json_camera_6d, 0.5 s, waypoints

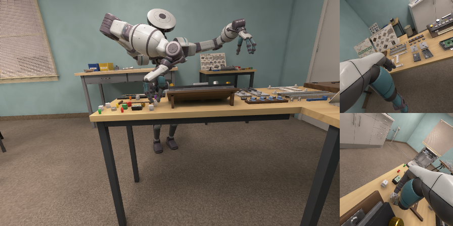R -76 -70 766, 1 95 30, -94 11 -31, 1, tips 21 41 153, 24 72 155, 9 54 88. L 596 -489 1229, 5 95 31, -30 -28 91, 119, tips 22 14 152, 30 -130 154, 6 -130 154. Base. Camera 969, -5 -95 -31
{"right": {"position": [-0.076, -0.070, 0.766], "rotation": [0.330, 0.281, -0.901, -0.944, 0.107, -0.312], "gripper": 0.001, "thumb": [0.021, 0.041, 0.153], "index": [0.024, 0.072, 0.155], "middle": [0.009, 0.054, 0.088]}, "left": {"position": [0.596, -0.489, 1.229], "rotation": [-0.951, 0.143, -0.274, -0.304, -0.282, 0.910], "gripper": 0.119, "thumb": [0.022, 0.014, 0.152], "index": [0.030, -0.130, 0.154], "middle": [0.006, -0.130, 0.154]}, "base": [0.000, 0.000, 0.000]}

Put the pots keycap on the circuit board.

{"right": {"position": [-0.056, -0.161, 0.758], "rotation": [0.469, 0.251, -0.847, -0.883, 0.150, -0.444], "gripper": 0.000, "thumb": [0.022, 0.052, 0.150], "index": [0.026, 0.062, 0.151], "middle": [0.009, 0.054, 0.081]}, "left": {"position": [0.596, -0.490, 1.229], "rotation": [-0.951, 0.143, -0.273, -0.304, -0.282, 0.910], "gripper": 0.119, "thumb": [0.022, 0.014, 0.152], "index": [0.030, -0.130, 0.154], "middle": [0.006, -0.130, 0.154]}, "base": [0.000, 0.000, 0.000]}
